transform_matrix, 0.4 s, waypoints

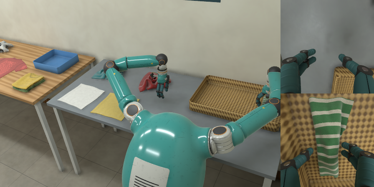R 665 -354 48, 1 2 -100, 0 100 2, 73, tips 0 -46 145, 12 45 147, -12 45 147. L 434 230 139, 0 -1 -100, 100 1 0, 59, tips 0 39 146, 12 -38 147, -12 -37 147. Base. Camera -869 -465 1153, 69 46 -56, 50 -86 -10
right matrix: -1.000 0.002 0.011 0.665 0.002 1.000 0.019 -0.354 -0.011 0.019 -1.000 0.048; gripper: 0.073; thumb: 0.000 -0.046 0.145; index: 0.012 0.045 0.147; middle: -0.012 0.045 0.147
left matrix: -0.012 1.000 0.003 0.434 1.000 0.012 -0.009 0.230 -0.009 0.003 -1.000 0.139; gripper: 0.059; thumb: 0.000 0.039 0.146; index: 0.012 -0.038 0.147; middle: -0.012 -0.037 0.147
base: 0.000 0.000 0.000

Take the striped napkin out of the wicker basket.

right matrix: -1.000 0.001 0.012 0.666 0.002 1.000 0.020 -0.354 -0.012 0.020 -1.000 0.031; gripper: 0.074; index: 0.012 0.044 0.147; middle: -0.012 0.044 0.147
left gripper: 0.060
